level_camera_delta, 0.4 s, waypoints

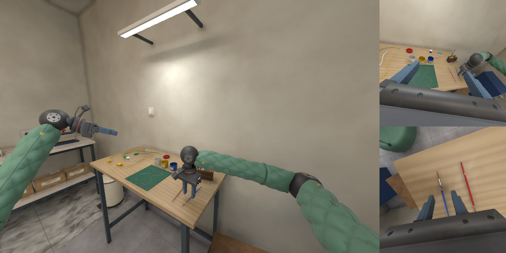R -1 456 569, 0 100 0, -81 0 59, 40. L -383 149 616, 78 36 52, 59 -13 -80, 110. Camera 493, 0 19 98, 100 0 0

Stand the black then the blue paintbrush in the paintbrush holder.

R500504500 L500500500500500500500
